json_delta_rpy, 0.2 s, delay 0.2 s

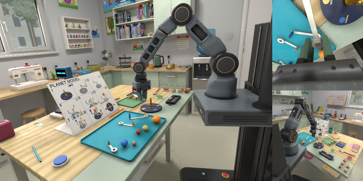R 489 -53 122, 0 0 -100, -80 -61 0, 24. Base. Camera 349 844 437, 18 -94 -28, -98 -17 -8

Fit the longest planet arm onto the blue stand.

{"arm": {"position": {"x": -13.3, "y": -30.9, "z": -5.4}, "rotation": {"roll": -0.3, "pitch": -0.5, "yaw": -2.6}, "grip": 0.00}}
